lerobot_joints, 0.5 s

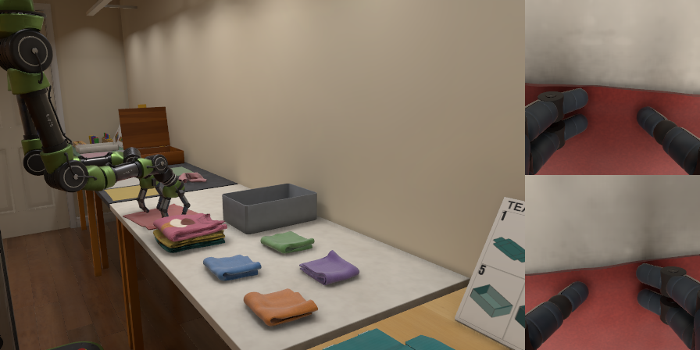R joints -23 7 86 -11 -54 -163, 541 -43 20, 0 -1 -100, -99 -16 0, 39, tips 0 -29 146, 12 28 147, -12 28 147. L joints -11 -4 97 -17 -57 -153, 501 163 19, 0 0 -100, 98 19 0, 40, tips 0 29 145, 12 -28 147, -12 -28 147. Torso joints 694. Base. Camera 57 -1664 538, 47 86 -21, 88 -48 -3
{"right_j1.pos": -23.3, "right_j2.pos": 6.6, "right_j3.pos": 85.8, "right_j4.pos": -11.3, "right_j5.pos": -53.8, "right_j6.pos": -162.8, "right_grip.pos": 31, "right_thumb_x.pos": 0.0, "right_thumb_y.pos": -28.7, "right_thumb_z.pos": 145.9, "right_index_x.pos": 11.5, "right_index_y.pos": 27.7, "right_index_z.pos": 146.9, "right_middle_x.pos": -11.5, "right_middle_y.pos": 27.7, "right_middle_z.pos": 146.8, "left_j1.pos": -11.5, "left_j2.pos": -3.7, "left_j3.pos": 97.4, "left_j4.pos": -16.9, "left_j5.pos": -57.1, "left_j6.pos": -153.3, "left_grip.pos": 31, "left_thumb_x.pos": 0.0, "left_thumb_y.pos": 28.7, "left_thumb_z.pos": 145.4, "left_index_x.pos": 11.5, "left_index_y.pos": -28.2, "left_index_z.pos": 146.8, "left_middle_x.pos": -11.5, "left_middle_y.pos": -27.6, "left_middle_z.pos": 146.8, "t1.pos": 693.6, "forward.pos": 0.0, "left.pos": 0.0, "turn_left.pos": 0.0}

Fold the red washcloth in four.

{"right_j1.pos": -23.2, "right_j2.pos": 6.9, "right_j3.pos": 84.6, "right_j4.pos": -11.3, "right_j5.pos": -52.9, "right_j6.pos": -162.7, "right_grip.pos": 32, "right_thumb_x.pos": 0.0, "right_thumb_y.pos": -27.8, "right_thumb_z.pos": 145.0, "right_index_x.pos": 11.5, "right_index_y.pos": 26.4, "right_index_z.pos": 146.3, "right_middle_x.pos": -11.5, "right_middle_y.pos": 27.1, "right_middle_z.pos": 146.7, "left_j1.pos": -11.4, "left_j2.pos": -3.5, "left_j3.pos": 96.3, "left_j4.pos": -17.0, "left_j5.pos": -56.3, "left_j6.pos": -153.0, "left_grip.pos": 31, "left_thumb_x.pos": 0.0, "left_thumb_y.pos": 27.3, "left_thumb_z.pos": 145.3, "left_index_x.pos": 11.5, "left_index_y.pos": -26.7, "left_index_z.pos": 146.7, "left_middle_x.pos": -11.5, "left_middle_y.pos": -26.6, "left_middle_z.pos": 146.4, "t1.pos": 693.2, "forward.pos": 0.0, "left.pos": -0.1, "turn_left.pos": 0.0}
